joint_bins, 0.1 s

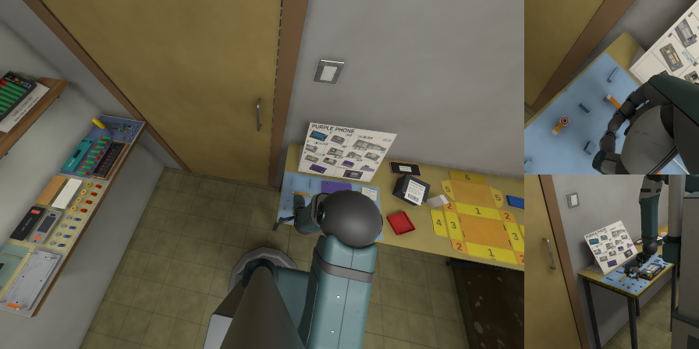R joints -89 60 120 -37 -1, 53 468 39, 1 0 -100, 0 100 0, 3, tips 18 33 106, 18 58 108, 7 44 66. Torso joints 802. Base. Head 100 66. Camera -71 232 908, -7 40 -91, 98 18 0

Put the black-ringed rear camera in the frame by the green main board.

129 128 128 128 127 0 128 128 128 128 128 128 128 128 128 128 136 128 128 128 128
